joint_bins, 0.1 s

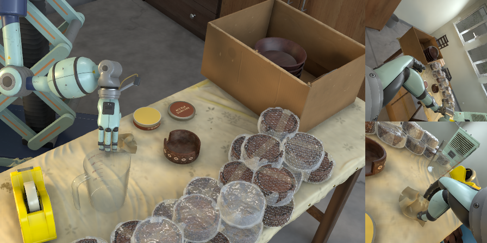R joints 5 35 11 105 -3 -105 71, 433 -556 16, 1 -2 -100, 10 -100 2, 44, tips 18 16 125, 21 75 126, 4 75 125, -13 76 122. L joints 54 54 -40 141 59 -54 134, 441 46 363, 5 -99 -12, -92 -10 39, 96, tips 15 12 123, 21 -106 124, 4 -106 125, -13 -107 122. Torso joints 332. Camera 630 -1626 1061, 0 75 -66, 99 7 9

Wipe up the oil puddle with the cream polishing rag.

127 128 129 128 128 128 128 109 128 128 128 128 128 128 128 128 128 128 128 128 128 128 128 128 128 128 128 255 128 128 128 128 128 128 128 128 128 128 128 128 128
